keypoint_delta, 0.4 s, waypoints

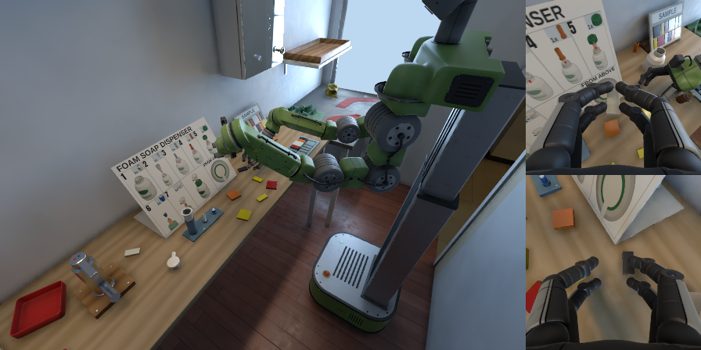R -75 662 894, -54 78 -30, -48 0 88, 40, tips 18 -28 147, 18 28 146, -18 28 146, -18 -28 146. L -152 495 761, -29 65 71, 93 0 38, 2, tips 18 10 145, 18 -8 145, -18 -17 147, -18 17 147. Base. Camera 712, -1 63 77, 100 2 0

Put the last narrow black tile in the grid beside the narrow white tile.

R517500514471468484469468493t500500500i500501500m500501500r500499500 L501500500495499498504499501t500495498i500505498m500514495r500486495 B500500500
